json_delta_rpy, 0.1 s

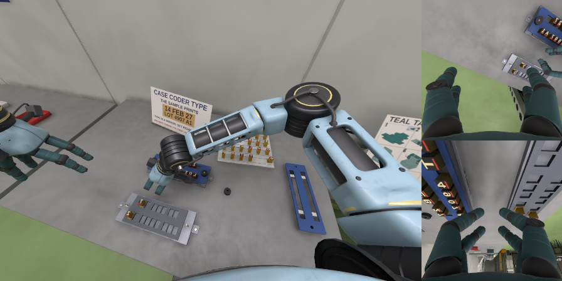R 389 135 80, 19 45 -87, -92 39 0, 24, tips 19 -20 131, 19 20 131, -19 20 131, -19 -20 131. L 383 341 235, 0 0 -100, 0 -100 0, 112, tips 19 66 131, 19 -66 131, -19 -66 131, -19 66 131. Base. Camera 132 -11 541, 66 -11 -74, -17 -99 0

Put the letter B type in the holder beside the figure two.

{"right": {"position": {"x": 11.8, "y": -20.5, "z": 0.1}, "rotation": {"roll": 0.0, "pitch": 0.0, "yaw": 0.5}}}
